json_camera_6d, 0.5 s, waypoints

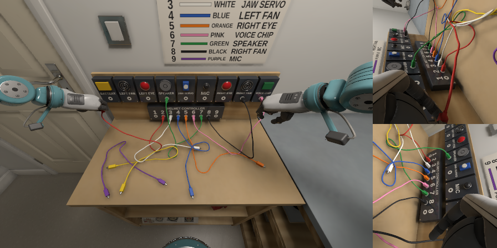R 272 -18 432, 24 38 89, -82 -41 40, 11, tips 16 28 124, 15 66 125, 6 43 74. L -336 -60 521, -8 7 99, -99 10 -9, 0, tips 15 -37 124, 17 -57 126, 5 -36 72. Base. Head 0 46. Camera 494, 0 -70 -72
{"right": {"position": [0.272, -0.018, 0.432], "rotation": [-0.519, 0.828, -0.213, -0.819, -0.410, 0.401], "gripper": 0.011, "thumb": [0.016, 0.028, 0.124], "index": [0.015, 0.066, 0.125], "middle": [0.006, 0.043, 0.074]}, "left": {"position": [-0.336, -0.060, 0.521], "rotation": [0.107, 0.992, -0.065, -0.991, 0.101, -0.087], "gripper": 0.000, "thumb": [0.015, -0.037, 0.124], "index": [0.017, -0.057, 0.126], "middle": [0.005, -0.036, 0.072]}, "base": [0.000, 0.000, 0.000], "head": [0.000, 0.801]}

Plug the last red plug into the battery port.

{"right": {"position": [0.272, -0.018, 0.432], "rotation": [-0.519, 0.828, -0.214, -0.819, -0.410, 0.401], "gripper": 0.011, "thumb": [0.016, 0.028, 0.124], "index": [0.015, 0.065, 0.125], "middle": [0.006, 0.044, 0.074]}, "left": {"position": [-0.337, -0.073, 0.529], "rotation": [0.098, 0.993, -0.059, -0.992, 0.092, -0.090], "gripper": 0.000, "thumb": [0.019, -0.064, 0.112], "index": [0.021, -0.030, 0.112], "middle": [0.005, -0.036, 0.072]}, "base": [0.000, 0.000, 0.000], "head": [0.002, 0.801]}
